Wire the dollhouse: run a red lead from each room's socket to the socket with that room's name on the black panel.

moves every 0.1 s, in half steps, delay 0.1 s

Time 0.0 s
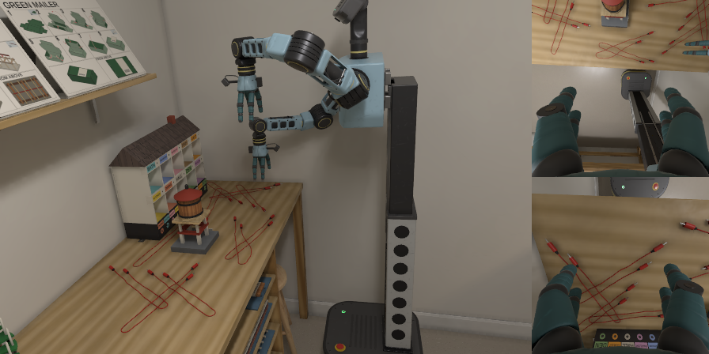C521 R482673712500600500477500403112t519434631i519566631m481566631r481434631e556619734 L480583614500600500523500597112t519566631i519434631m481434631r481566631e525529552

R503498500 L503498500
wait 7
L504500501
hold
L503498503
L503494503504496501500
L502488507513492501500
L500482511523486502500
L499472516531480502500e519510477
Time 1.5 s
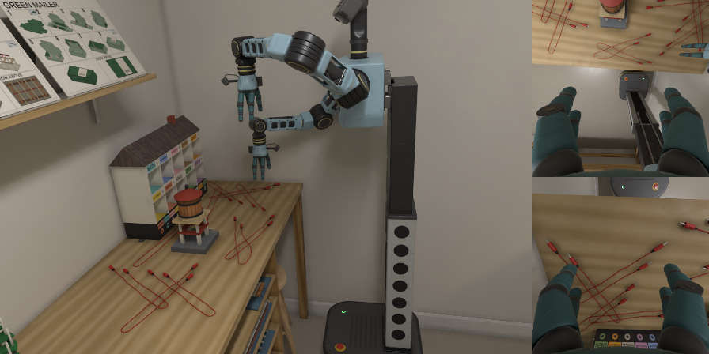C521 R482673712500600500477500403112t519434631i519566631m481566631r481434631e556619734 L480582615500600504521496598112t519566631i519434631m481434631r481566631e525529551

L498460520542474502500e526512470
L496444524554466501500e533518462
L492426529566462499500e537530455
L491406530579456498500e541540451
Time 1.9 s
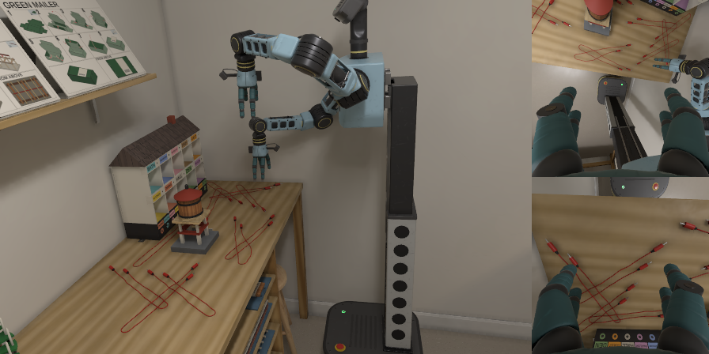C521 R482673712500600500477500403112t519434631i519566631m481566631r481434631e556619734 L479575619496596528506472596112t519566631i519434631m481434631r481566631e529531546

L490382529590454495500e544550448
L489356523603452490500e542564446
L488330510614452484500e541576448
L490304490627456477500e537590452
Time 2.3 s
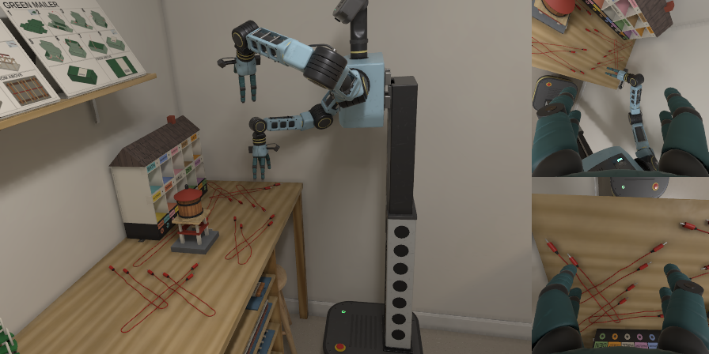C521 R482673712500600500477500403112t519434631i519566631m481566631r481434631e556619734 L477554624486570570481429568112t519566631i519434631m481434631r481566631e537539537

L495280462639462469500e530604460
L502266428652472462500
L507262388663484453500
L510272347671502444500e487640499
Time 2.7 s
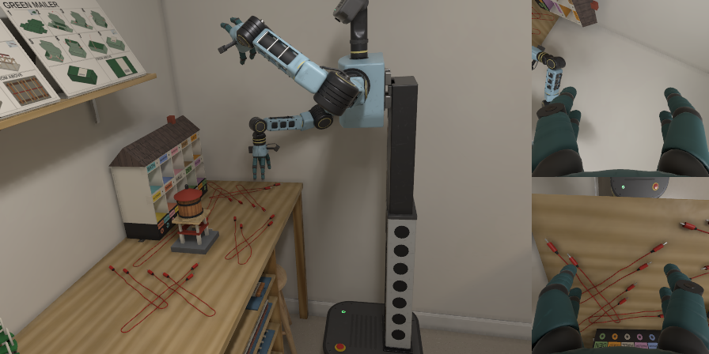C521 R482673712500600500477500403112t519434631i519566631m481566631r481434631e556620734 L475517618473504596458409493112t519566631i519434631m481434631r481566631e542555530

L507296309675522437500e469642518
L499334288678546431500e445642541
L481380287678572426500e420632567
L456428307672600423500
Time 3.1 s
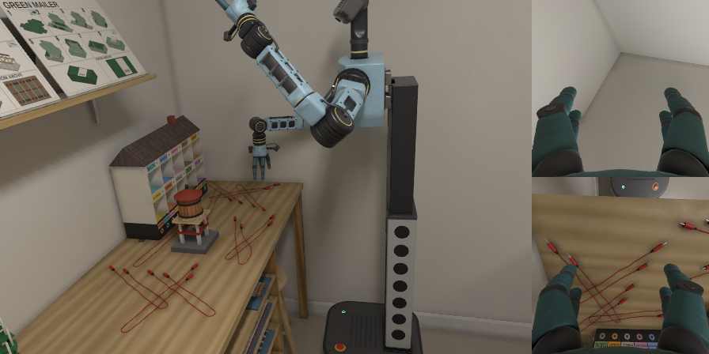C521 R482673712500600500477500403112t519434631i519566631m481566631r481434631e556619734 L475482586470429564429472436112t519566631i519434631m481434631r481566631e539577531

L428466358662628422500
L406490436648652422500
L396498528631672420500
R503500503 L406504609611680418500
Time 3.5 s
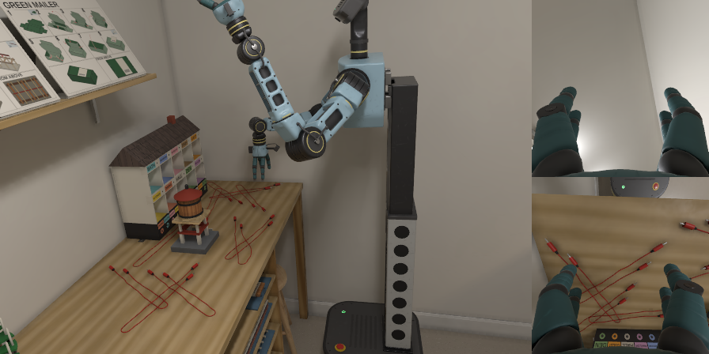C521 R482673712500600500477500403112t519434631i519566631m481566631r481434631e556619734 L463476562457411511411544510112t519566631i519434631m481434631r481566631e522593547

L430512656592670414500
L460528671575654406500
L490546674562638399500e444460632
L521560676551628394500e458452623
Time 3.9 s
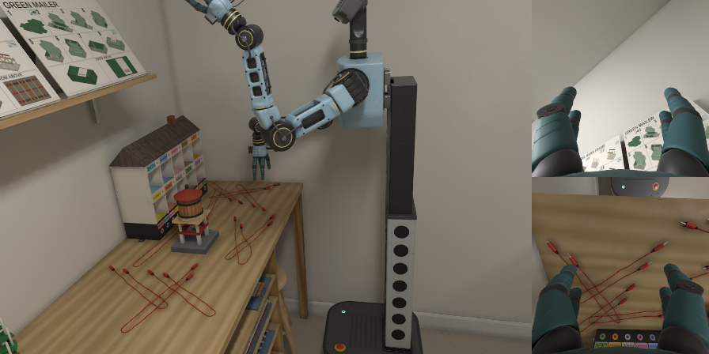C521 R482673712500600500477500403112t519434631i519566631m481566631r481434631e556619734 L449479585430433523490541590112t519566631i519434631m481434631r481566631e503592574

L553568677542618388500e468444624
L588562660534608389500e477428624
L611516575537590408500e484394616
L607450442551562452500e490368592
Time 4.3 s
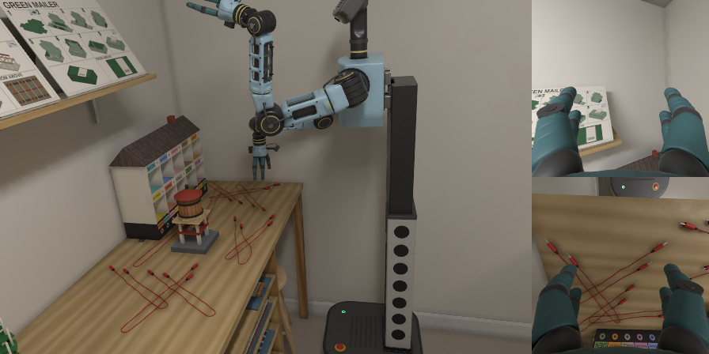C521 R482673712500600500477500403112t519434631i519566631m481566631r481434631e556619734 L457490614427468561564500577112t519566631i519434631m481434631r481566631e497583595

L584408324566534494500e499352559
L557408265576518519500e510354537
L533436261577514526500e521362525
L514466293577518526500e532370525
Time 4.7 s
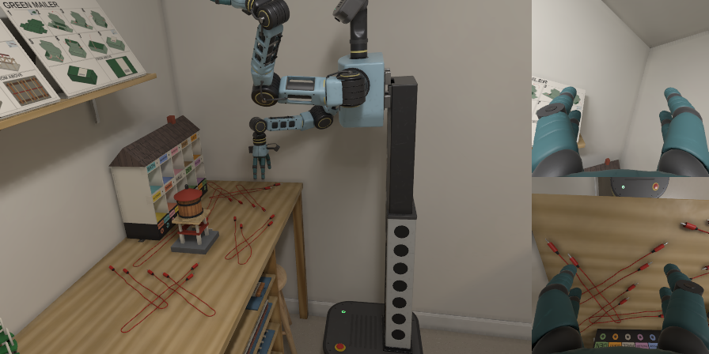C521 R482673712500600500477500403112t519434631i519566631m481566631r481434631e556619734 L472477589440450562579472554112t519566631i519434631m481434631r481566631e496561607

L497488340573524525500e540380524
L484500392566530524500e550386525
L473504439557536524500e557392527
L468498481552540524500e564400525
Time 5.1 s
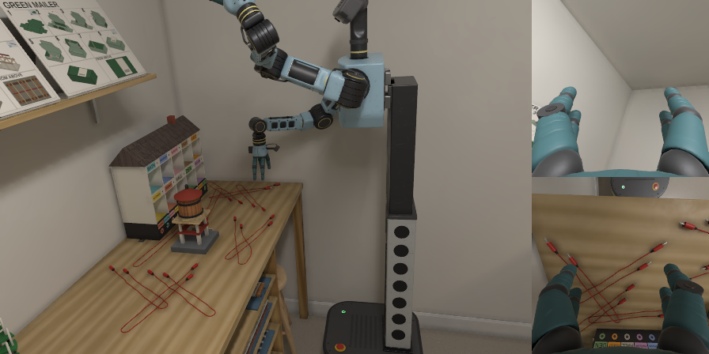C521 R482673712500600500477500403112t519434631i519566631m481566631r481434631e556619734 L472474562458421544591468528112t519566631i519434631m481434631r481566631e502540611

L467488521546544524500e572408526
L470476555539546523500e576416528
L478462584532550522500e580422523
L485454601526552508500e585426520
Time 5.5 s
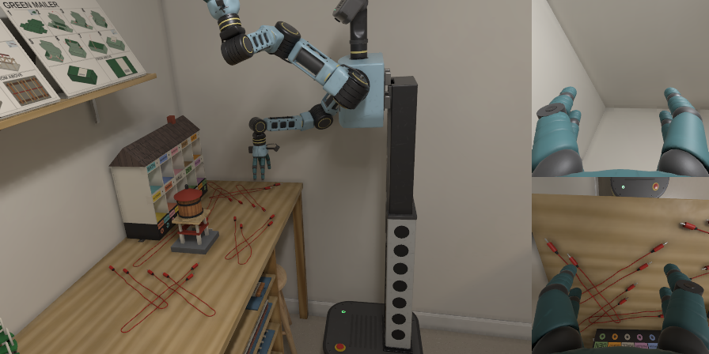C521 R482673712500600500477500403112t519434631i519566631m481566631r481434631e556620734 L467471565482406530598480496112t519566631i519434631m481434631r481566631e513524615

L484462598516556483500e590430513
L481486576504554455500e584440505
L476514549497548436500e573452495
L474536528494542431500e561462491
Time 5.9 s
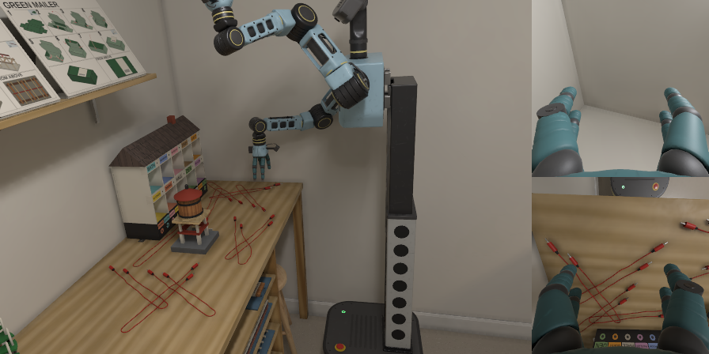C521 R482673712500600500477500403112t519434631i519566631m481566631r481434631e556619734 L464466580482405527589473464112t519566631i519434631m481434631r481566631e528512618

L474552519495538429500e553470490
L478560518497536434500e548474490
L484564520497532436500e544478492
L489562523498528443500e541482492
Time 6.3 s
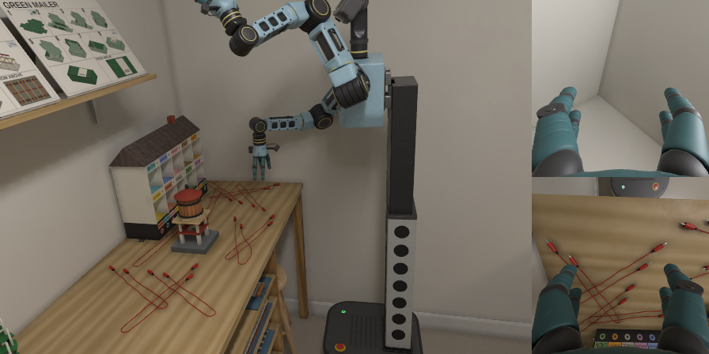C521 R482673712500600500477500403112t519434631i519566631m481566631r481434631e556619734 L459474584455418536563443448112t519566631i519434631m481434631r481566631e538506616

L495558523499524449500e537486493
L502554521500522456500e532488495
L505548518500518462500e527490495
L505540515500516467500e521492495
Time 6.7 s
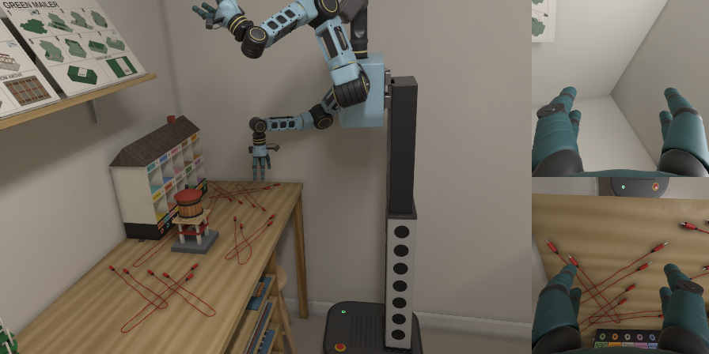C521 R482673712500600500477500403112t519434631i519566631m481566631r481434631e556620734 L458484588440433543536429440112t519566631i519434631m481434631r481566631e545503615

L505532513501512476500e515494495
L505522510500508483500e511496497
L504514507500506489500
hold
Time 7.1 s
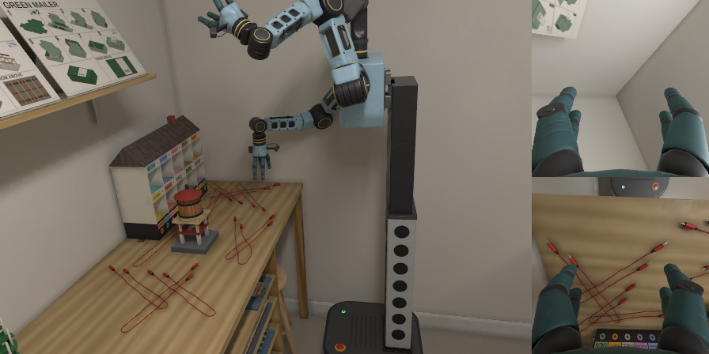C521 R482673712500600500477500403112t519434631i519566631m481566631r481434631e556619734 L458490590434441547522425438112t519566631i519434631m481434631r481566631e548502615

hold
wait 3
L504498498
L507498498
hold
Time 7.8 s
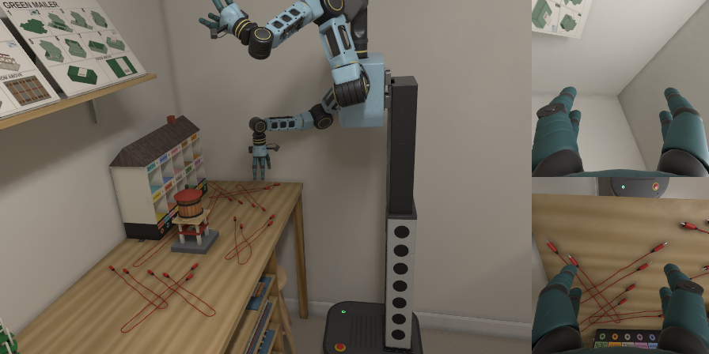C521 R482673712500600500477500403112t519434631i519566631m481566631r481434631e556619734 L458490591434443548520424438112t519566631i519434631m481434631r481566631e549502615

hold
hold
hold
L493514499493494502500
L479534499484488502500
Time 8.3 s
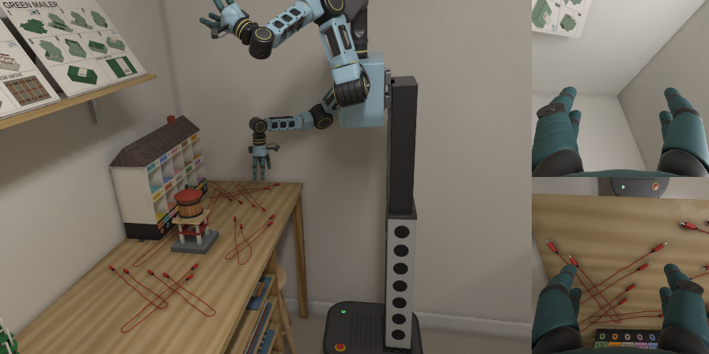C521 R482673712500600500477500403112t519434631i519566631m481566631r481434631e556619734 L458490590434443548520424438112t519566631i519434631m481434631r481566631e549502615

L459562500475480504500
L442584500466476504500
L435600499462474503500
L433608498459474503500
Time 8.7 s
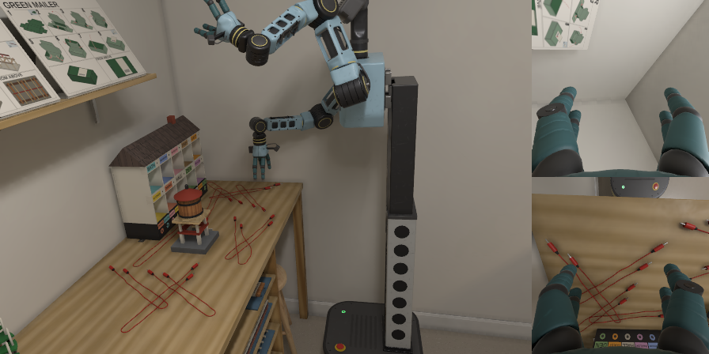C521 R482673712500600500477500403112t519434631i519566631m481566631r481434631e556619734 L453498590430447548527418449112t519566631i519434631m481434631r481566631e542504616

L439612495458476501500
L445616492456476503500
L452620487456476503500e426550499
L457622484458476501500
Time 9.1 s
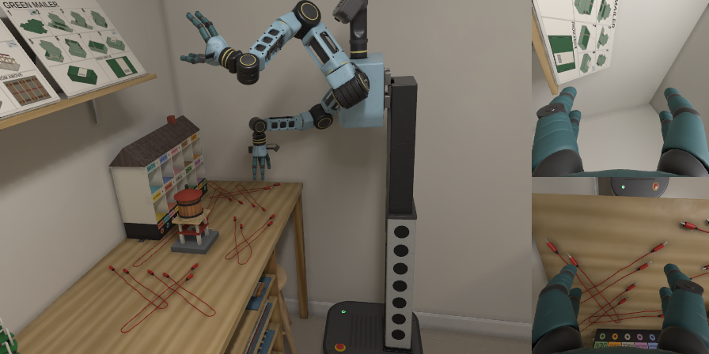C521 R482673712500600500477500403112t519434631i519566631m481566631r481434631e556619734 L441517590424458550533409475112t519566631i519434631m481434631r481566631e529511617

L461624480456478500500
L467626477455480498500
L472628474455482498500
L478630471455482498500
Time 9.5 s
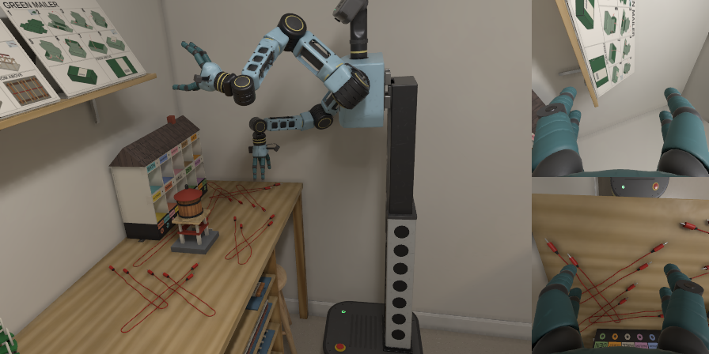C521 R482673712500600500477500403112t519434631i519566631m481566631r481434631e556620734 L434538587418470548536407503112t519566631i519434631m481434631r481566631e518520617

L485630466455482498500e444568489
L492628462455484498500
L500628459453486497500
L507626455453486497500
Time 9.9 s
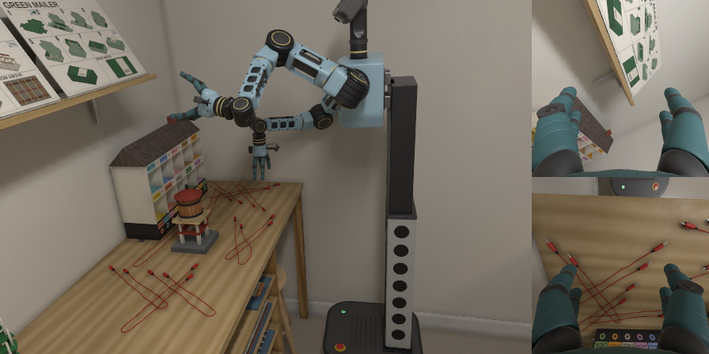C521 R482673712500600500477500403112t519434631i519566631m481566631r481434631e556620734 L430560581413483546533411530112t519566631i519434631m481434631r481566631e508531615

L513624452453488494500
L517624447453488494500
L524620446452490493500
L531618441452490493500e474578475
